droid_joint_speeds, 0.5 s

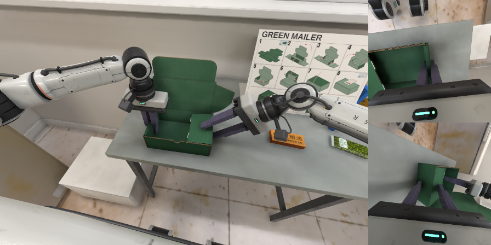R joints 73 41 -85 96 -64 51 -145, 463 -6 57, -5 75 -65, -4 65 76, 55. L joints 74 44 -78 104 80 -94 62, 452 200 22, -1 1 -100, -6 100 1, 9. Torso joints 259. Base. Head 12 50. Camera 145 16 464, 63 14 -76, 21 -98 0

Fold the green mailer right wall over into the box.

[0.71, -0.97, -0.48, -0.36, -0.50, 0.89, 1.04, 0.58, 0.00, 0.00, 0.00, 0.01, 0.00, 0.00, 0.01, 1.00, 0.000, 0.000, 0.000, 0.000, 0.00, 0.00]
